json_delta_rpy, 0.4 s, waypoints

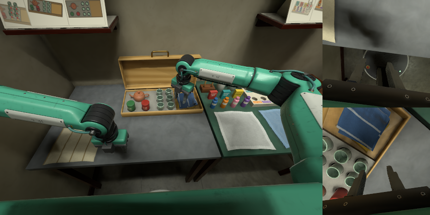R 623 -136 131, 0 -1 -100, -72 -70 0, 47. L 344 162 129, -2 0 -100, -3 -100 0, 45. Base. Head -3 49. Camera 132 -4 624, 66 -3 -75, -5 -100 0

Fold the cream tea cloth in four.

{"right": {"position": {"x": -0.8, "y": 0.1, "z": 0.3}}, "left": {"position": {"x": 5.8, "y": -11.0, "z": 0.5}, "rotation": {"roll": 0.0, "pitch": -0.2, "yaw": -2.6}}, "base": {"forward": 1.1, "left": -4.7, "turn_left": 2.4}}
